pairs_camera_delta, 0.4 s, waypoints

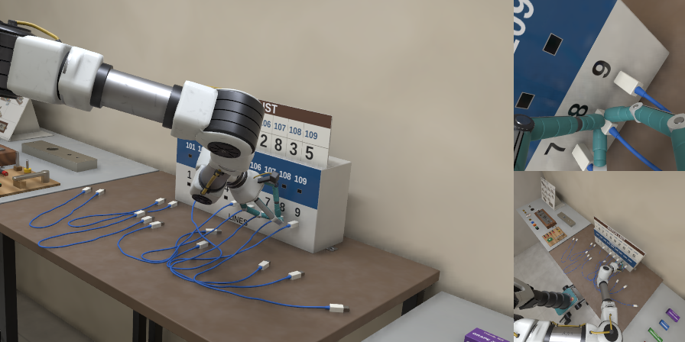R 53 113 1692, 49 48 73, -48 85 -24, 4, tips 0 0 195, 10 7 198, -11 7 198. Base. Camera 646, 7 -96 -28

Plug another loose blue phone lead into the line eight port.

position x=+0 y=+1 z=+0 rotation rx=+0.1 ry=+0.0 rz=+0.0 grip=+28 thumb thumb_x=+0 thumb_y=+6 thumb_z=-2 index index_x=-40 index_y=-14 index_z=-21 middle middle_x=+40 middle_y=-15 middle_z=-20 | base forward=+0 left=+0 turn_left=+0.0
